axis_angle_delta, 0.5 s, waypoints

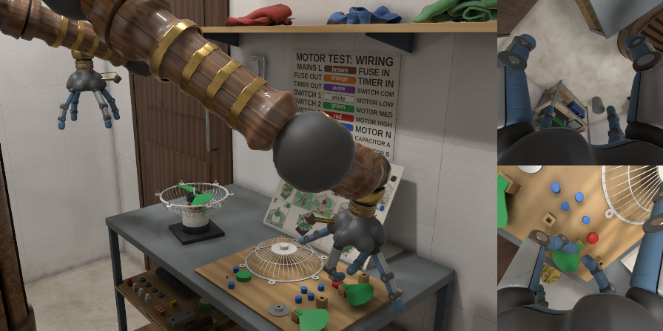R 573 -469 61, 3 18 -98, 98 -17 0, 18, tips 0 -19 163, 146 0 158, 0 19 163, -146 0 157. L 561 559 325, 0 0 -100, 0 -100 0, 195, tips 0 110 179, 110 0 179, 0 -110 179, -110 0 179. Base. Camera -330 -930 634, 73 62 -28, 64 -77 -1

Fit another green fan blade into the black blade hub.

right position: 0.0 0.3 0.0; gripper: 1.8; thumb: 0.0 0.0 0.0; index: -0.1 0.0 0.1; middle: 0.0 0.1 0.0; ring: -0.1 0.0 0.0
left position: 0.0 0.0 0.0; rotation: -0.70 -0.62 0.35 0.1
base: 0.0 0.0 0.0
